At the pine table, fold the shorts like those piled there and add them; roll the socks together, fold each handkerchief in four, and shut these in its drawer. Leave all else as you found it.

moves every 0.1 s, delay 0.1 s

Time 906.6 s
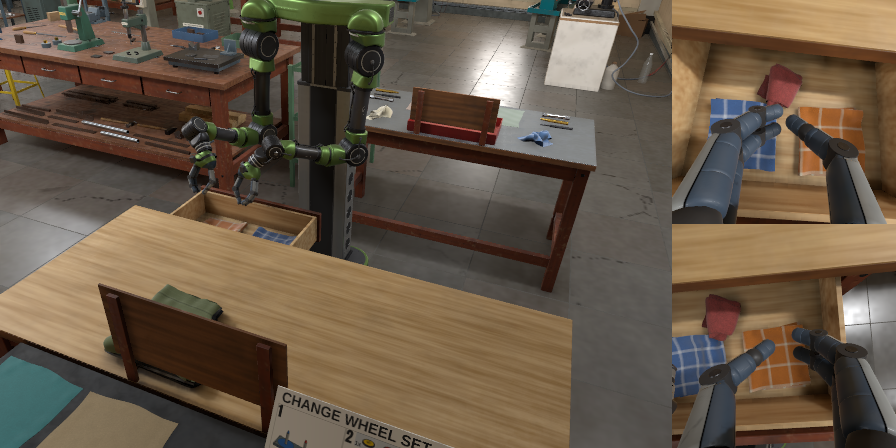C532 R378742694483590459407499537018t500481645i512517646m488517647e428718782 L420748684479582446407500536003t500511646i512490647m488490647e526718741

L505499502
L510499504500501500500
L517499506
L523498508500502500500
L530497510
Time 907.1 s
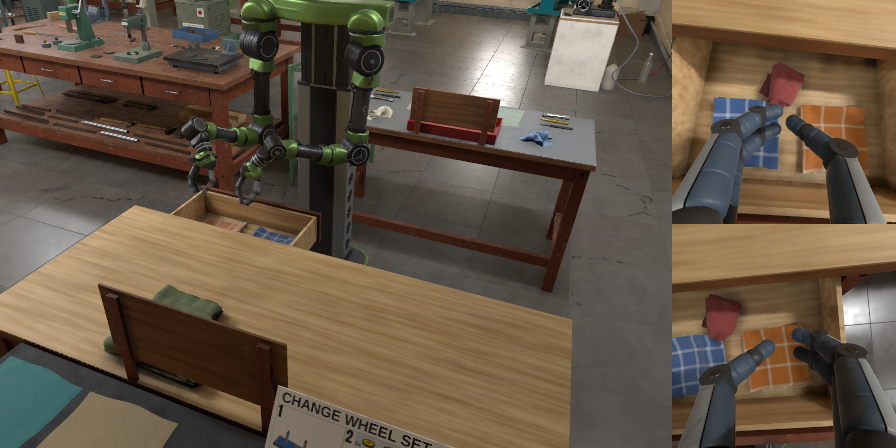C532 R378742694483590459407499537018t500481645i512517646m488517647e428718782 L423747685479582446407500537003t500511646i512490647m488490647e530718743

L535497513499502500500
L540498517499503500500
L543498520
L544498522500503500500
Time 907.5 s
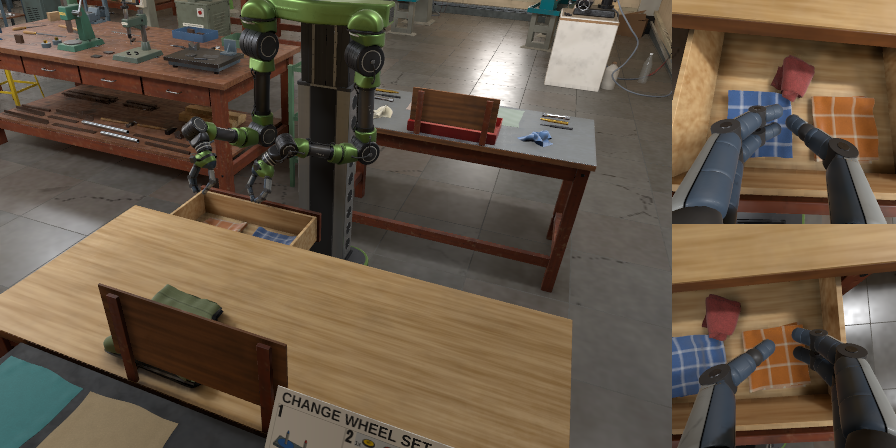C532 R378742694483590459407499537018t500481645i512517646m488517647e428718782 L435747690477581447408501540003t500511646i512490647m488490647e543717749

L544498524500503500500
L542499526500503500500
L541499528500503500500
L539500531500503500500
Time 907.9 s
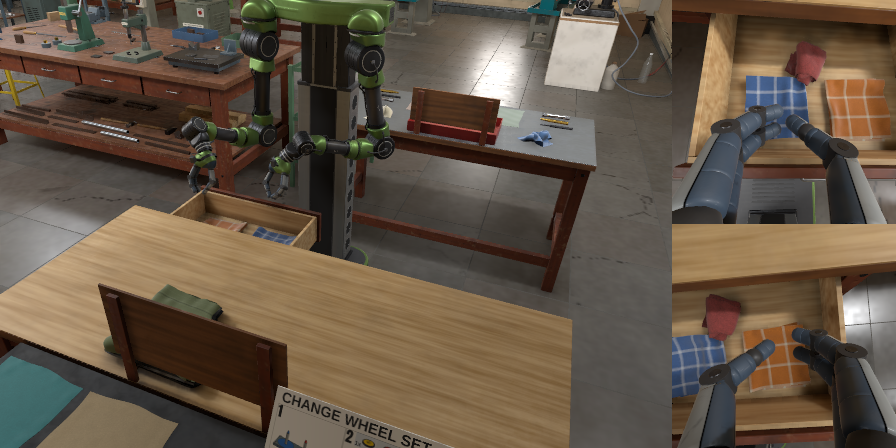C532 R378742694483590459407499537018t500481645i512517646m488517647e428718782 L450746698475581447410500543003t500511646i512490647m488490647e560713756

L538501533500504499500
L535505535500504499500
L531510536500504499500
L527516536500503500500
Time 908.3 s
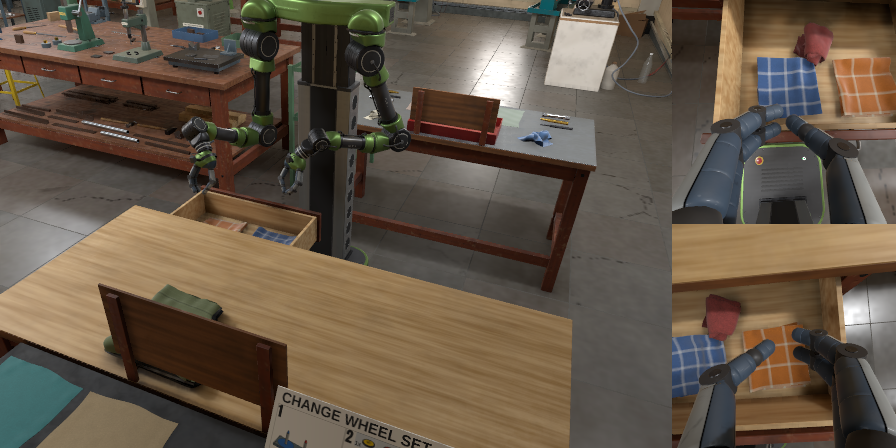C532 R378742694483590459407499537018t500481645i512517646m488517647e428718782 L463747709473582449412501547003t500511646i512490647m488490647e577705759

L524523535500503500500
L519531528500503500500
L513538520500504500500
L507544511
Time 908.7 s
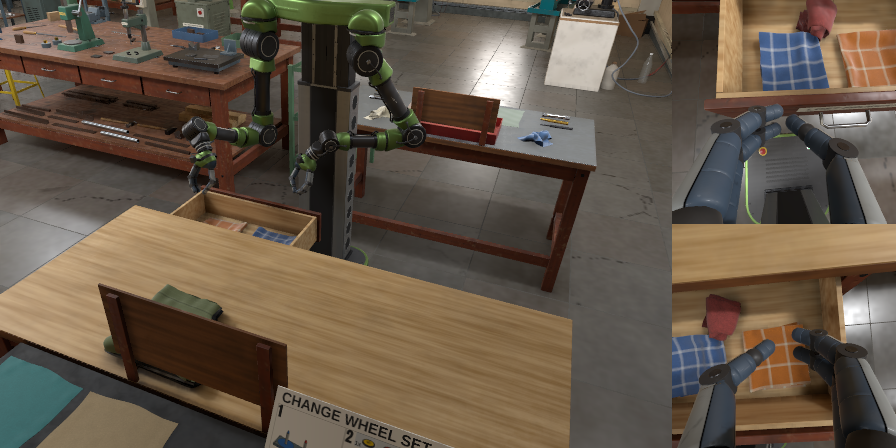C532 R378742694483590459407499537018t500481645i512517646m488517647e428718782 L471756720472581449414501550003t500511646i512490647m488490647e587700751

L502547506
L500546503
L500543501
L500537499
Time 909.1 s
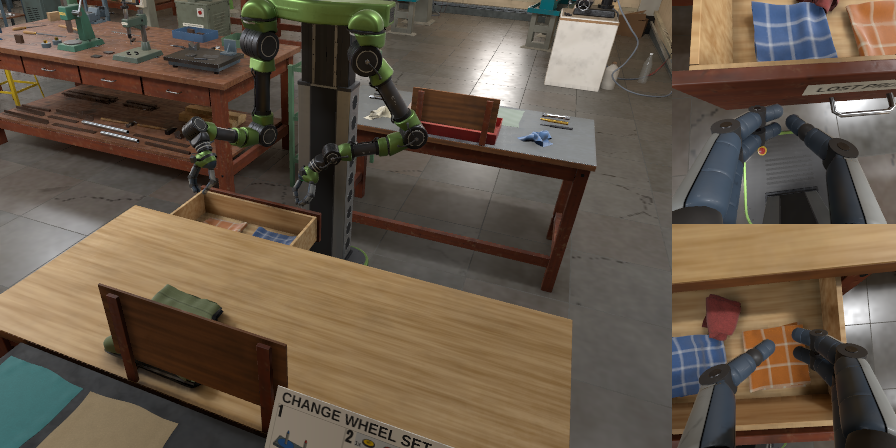C532 R378742694483590459407499537018t500481645i512517646m488517647e428718782 L472772722471581450415501552003t500511646i512490647m488490647e585701749

L499530497
L499522496
L499516497
L499509498
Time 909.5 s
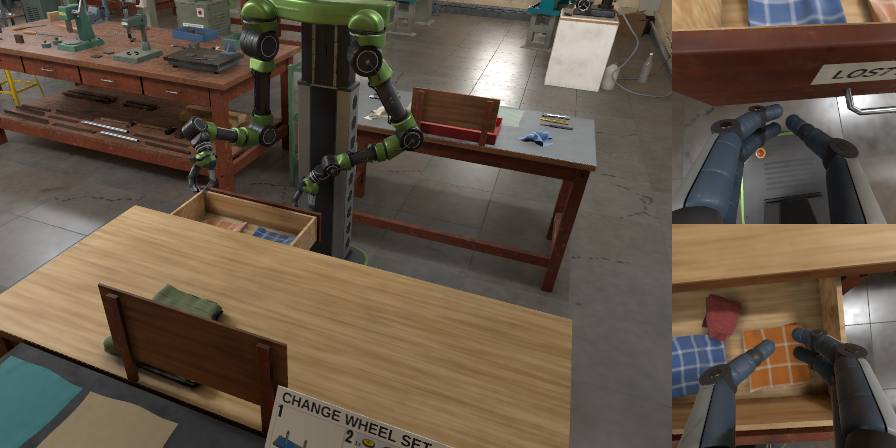C532 R378742694483590459407499537018t500481645i512517646m488517647e428718782 L472782720471582450415501552003t500511646i512490647m488490647e582703751

hold
hold
hold
L500500499
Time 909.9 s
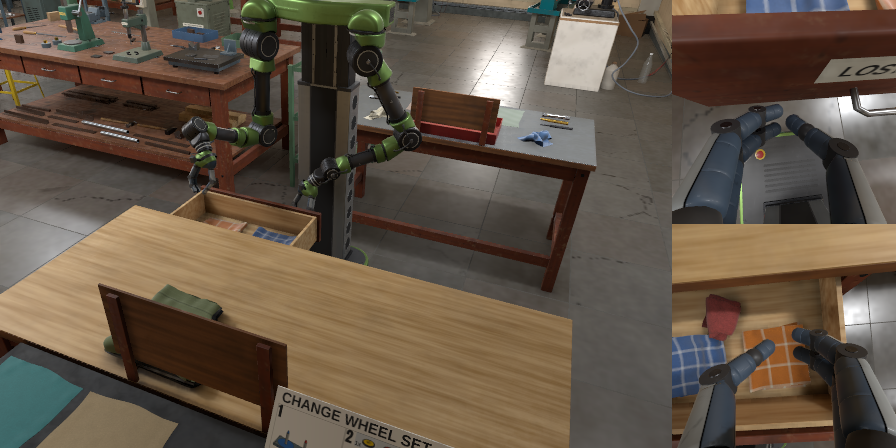C532 R378742694483590459407499537018t500481645i512517646m488517647e428718782 L472784720471582450415501552003t500511646i512490647m488490647e581704752

L499500497
L498500495
L497499494
L497499493
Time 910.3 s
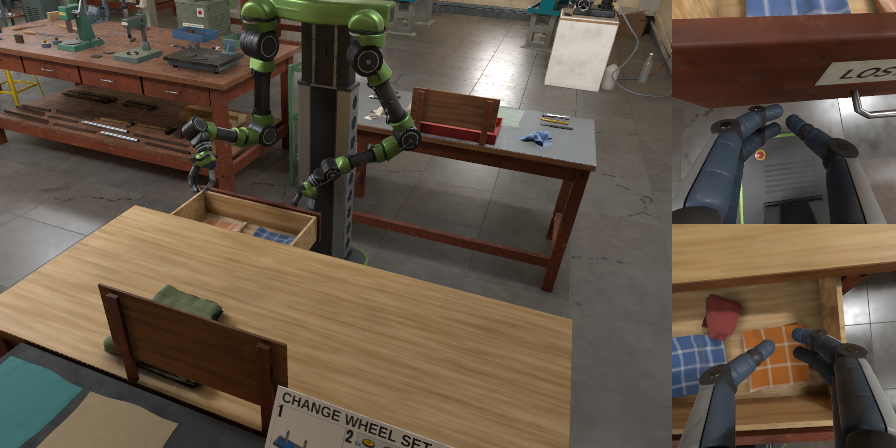C532 R378742694483590459407499537018t500481645i512517646m488517647e428718782 L471784719471582450415501552003t500511646i512490647m488490647e580704754

L497499493
L497500493
L497500493499500500500
L497500492
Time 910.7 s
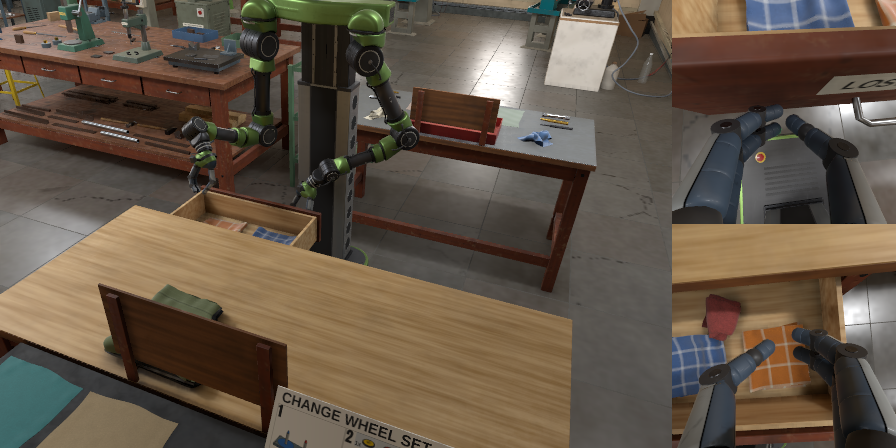C532 R378742694483590459407499537018t500481645i512517646m488517647e428718782 L470784716471582450415501552003t500511646i512490647m488490647e578705757

L497500492498499501500
L496499490
L495499488498500501500
L494499486497500501500i500498501
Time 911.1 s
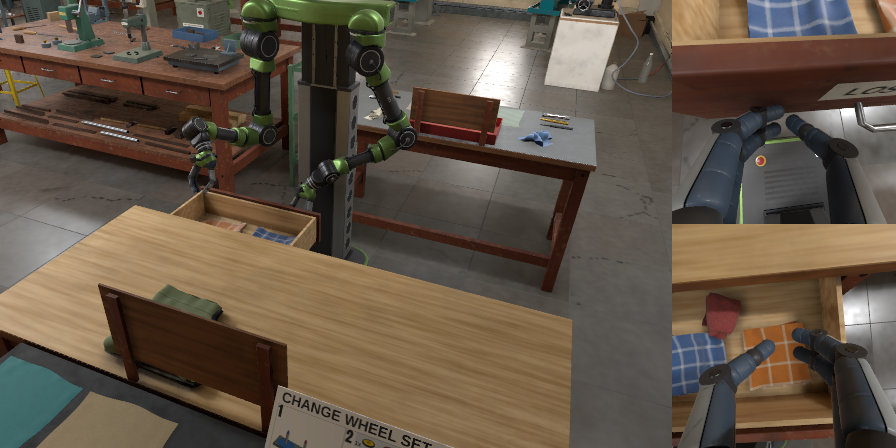C532 R378742694483590459407499537018t500481645i512517646m488517647e428718782 L469784713471581449414501551002t500511646i512492646m488490647e576706759

L493499485497500502500
L492499482496499502500i500497501
L491499480496499502500i500497501
L491499478496499502500
